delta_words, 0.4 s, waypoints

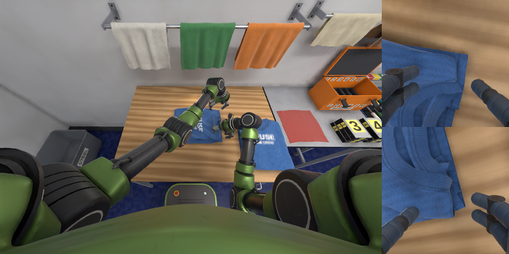R 185 704 354, -9 99 12, 97 12 -22, 64, tips 0 -41 146, 12 40 147, -12 40 147. L 181 704 556, -8 99 8, 99 8 7, 64, tips 0 41 146, 12 -40 147, -12 -40 147. Base. Head 0 60. Camera 1598, 0 87 50, 100 0 0

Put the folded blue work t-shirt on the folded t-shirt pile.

R left 6 down 39 away 2 tipnear 7 cw 5 tipright 3 open 3t500498500i500502500m500502500 L left 5 down 40 away 3 tipnear 5 ccw 4 tipright 2 open 3t500501500i500499500m500498500 B500500500
